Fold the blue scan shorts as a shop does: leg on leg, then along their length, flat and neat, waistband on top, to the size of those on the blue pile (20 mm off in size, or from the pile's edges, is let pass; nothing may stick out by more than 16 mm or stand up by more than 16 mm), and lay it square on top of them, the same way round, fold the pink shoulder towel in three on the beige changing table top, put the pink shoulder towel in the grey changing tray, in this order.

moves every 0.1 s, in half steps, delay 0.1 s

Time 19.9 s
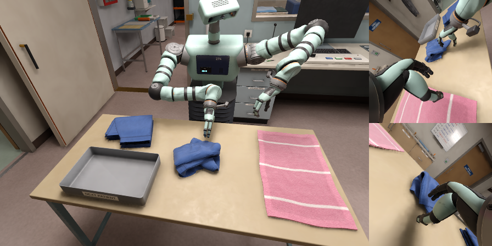C537 R522650431490594467474466410053t513507605i518572605m503572605e459620484 L579623432499600500583501556048t512491604i518430605m504430605e647557494

R495496487504494499500t500505500m500495500
R495496480506490498500t500503500i500495500m500495500e487474494
R493494475510486499500t500503500i500496500m500496500
R491494469512482498500t500503500
R491494469512480498500
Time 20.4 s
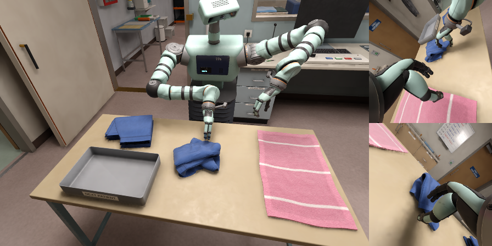C537 R521650426493596472481471406043t513510605i518566605m503565606e456614483 L579623432499600500583501556048t512491604i518430605m504430605e647557494

R491494469512478498500i500498500m500499500
R495494474514478497500t500511498i500492499m500496499
R497496480514478497500t500502500i500498500m500499500
R498508488512480498500i500502500m500501500
R499520492510480499500
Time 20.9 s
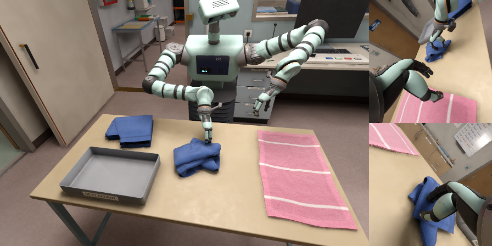C537 R520649418500599484501484401030t513518604i518559605m503562605e453609483 L579623432499600500583501556048t512491604i518430605m504430605e647557494

R500524494506484500500t500498500
R499524498504488501500
R500518500504492501500m500501500
R499512503504494499500
hold
